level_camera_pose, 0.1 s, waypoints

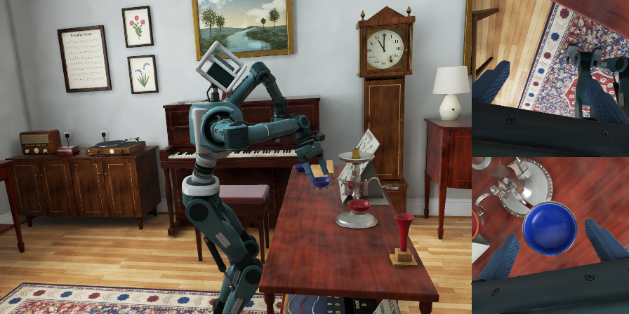R 291 405 1474, 30 92 -24, -67 2 -74, 89. L 215 391 2261, -11 99 0, -5 -1 -100, 104. Base. Camera 592, -1 21 98, 100 6 0
R573601619530592476433502426089 L554598815489599500495499400104 B500500500

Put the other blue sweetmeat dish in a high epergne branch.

R560594624509598482408501462089 L576613813481598500494499400104
